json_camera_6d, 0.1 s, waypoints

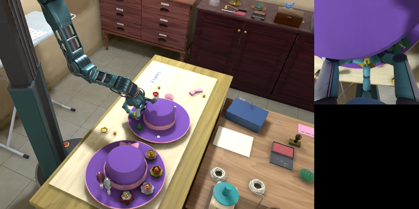R -107 54 1346, -5 74 68, -70 46 -55, 16, tips 0 -16 136, 14 8 136, -14 8 136. Base. Camera 1001, 5 -73 -68
{"arm": {"position": [-0.107, 0.054, 1.346], "rotation": [0.713, 0.499, -0.493, -0.700, 0.457, -0.549], "gripper": 0.016, "thumb": [0.000, -0.016, 0.136], "index": [0.014, 0.008, 0.136], "middle": [-0.014, 0.008, 0.136]}, "base": [0.000, 0.000, 0.000]}

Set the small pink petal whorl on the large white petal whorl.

{"arm": {"position": [-0.107, 0.053, 1.346], "rotation": [0.713, 0.499, -0.493, -0.700, 0.457, -0.549], "gripper": 0.020, "thumb": [0.000, -0.018, 0.136], "index": [0.015, 0.009, 0.136], "middle": [-0.015, 0.009, 0.136]}, "base": [0.000, 0.000, -0.001]}
